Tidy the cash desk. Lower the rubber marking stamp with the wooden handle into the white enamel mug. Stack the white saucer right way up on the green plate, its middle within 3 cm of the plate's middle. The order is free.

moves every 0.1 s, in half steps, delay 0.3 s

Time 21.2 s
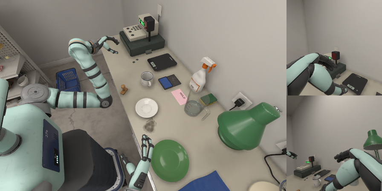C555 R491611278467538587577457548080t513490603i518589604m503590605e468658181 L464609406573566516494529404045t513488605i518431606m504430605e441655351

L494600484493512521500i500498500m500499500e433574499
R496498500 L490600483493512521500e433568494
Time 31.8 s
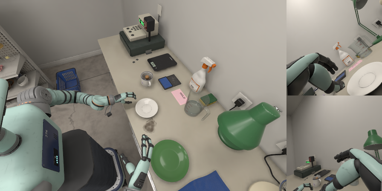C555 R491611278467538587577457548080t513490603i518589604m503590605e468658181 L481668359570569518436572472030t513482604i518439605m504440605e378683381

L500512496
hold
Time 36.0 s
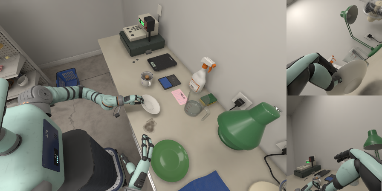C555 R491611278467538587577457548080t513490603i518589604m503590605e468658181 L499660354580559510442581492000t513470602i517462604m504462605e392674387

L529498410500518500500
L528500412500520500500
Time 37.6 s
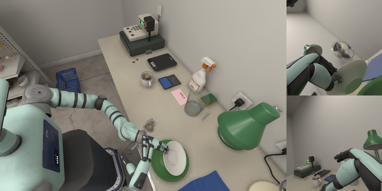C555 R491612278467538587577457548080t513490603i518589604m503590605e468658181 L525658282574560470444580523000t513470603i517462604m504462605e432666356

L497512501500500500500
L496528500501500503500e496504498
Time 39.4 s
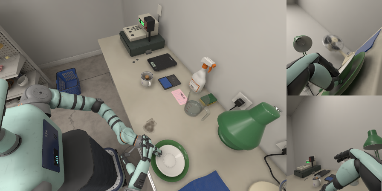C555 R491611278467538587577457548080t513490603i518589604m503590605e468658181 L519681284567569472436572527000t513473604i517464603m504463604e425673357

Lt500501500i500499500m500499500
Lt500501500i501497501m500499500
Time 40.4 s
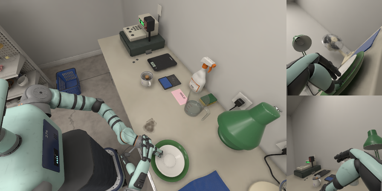C555 R491611278467538587577457548080t513490603i518589604m503590605e468658181 L519681284566570472436572527017t513480604i519452604m503451605e425673357

L481492509m500499500
L475492511
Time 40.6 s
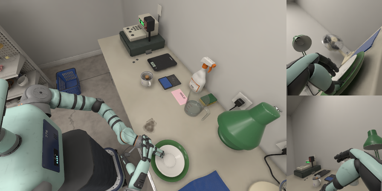C555 R491611278467538587577457548080t513490603i518589604m503590605e468658181 L519681284566570472436572527023t513481604i518445605m503445605e425673357

L475492511e491500520
L470482513t499505501
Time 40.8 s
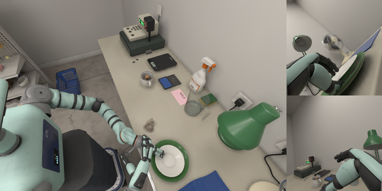C555 R491612278467538587577457548080t513490603i518589604m503590605e468658181 L518681284566570472436572527023t513481604i518445605m503445605e425673358

L465470515
L462450516499500497500t499500500
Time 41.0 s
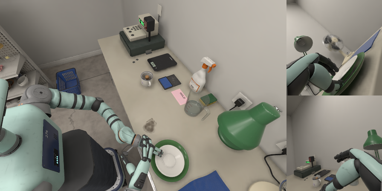C555 R491612278467538587577457548080t513490603i518589604m503590605e468658181 L515680285566570472436572527022t513479604i518445605m503444605e423673360

L462434516498500495500t500496500
L465422515497500492500t500494500e500484529
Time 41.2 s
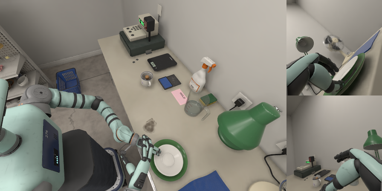C555 R491612278467538587577457548080t513490603i518589604m503590605e468658181 L513679286566570473436572527024t513482605i518445605m503444605e422673362

L470418513497500492500e507478525
L476426509496500494500e510478517
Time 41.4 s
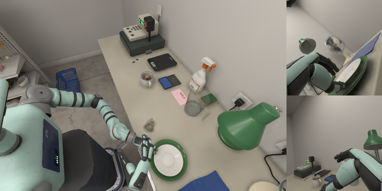C555 R491611278467538587577457548080t513490603i518589604m503590605e468658181 L508672288567569472436573526026t512483605i518445605m503444605e420672367

L482440507
L487464505499500497500
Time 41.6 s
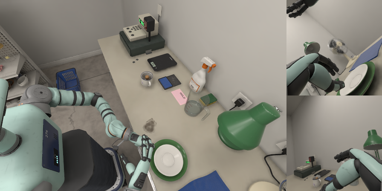C555 R491611278467538587577457548080t513490603i518589604m503590605e468658181 L504663290569566471439575526022t512479605i518445605m503444605e421670369

hold
L497496501
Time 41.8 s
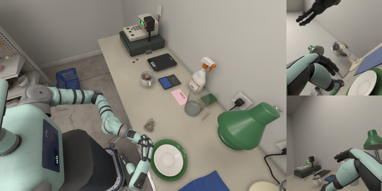C555 R491611278467538587577457548080t513490603i518589604m503590605e468658181 L502656291570565471440576525021t512478605i518445605m503444605e422668371

hold
hold
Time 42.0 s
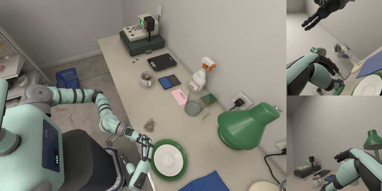C555 R491611278467538587577457548080t513490603i518589604m503590605e468658181 L501653291571565471440576525020t512477605i518445605m503444605e422668371

hold
hold
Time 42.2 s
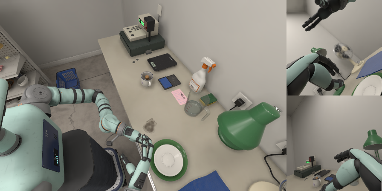C555 R491611278467538587577457548080t513490603i518589604m503590605e468658181 L501653291571564471441577524020t512477605i518445605m503444605e422668371

hold
hold
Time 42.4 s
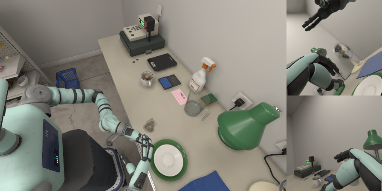C555 R491611278467538587577457548080t513490603i518589604m503590605e468658181 L501653291571564471441577524020t512477605i518445605m503444605e422668371

hold
hold
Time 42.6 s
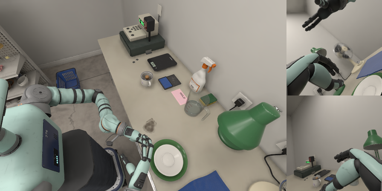C555 R491611278467538587577457548080t513490603i518589604m503590605e468658181 L501653291571564471441577524020t512477605i518445605m503444605e422668371

hold
hold
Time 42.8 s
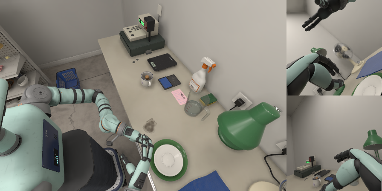C555 R491611278467538587577457548080t513490603i518589604m503590605e468658181 L501653291571564471441577524020t512477605i518445605m503444605e422668371

done
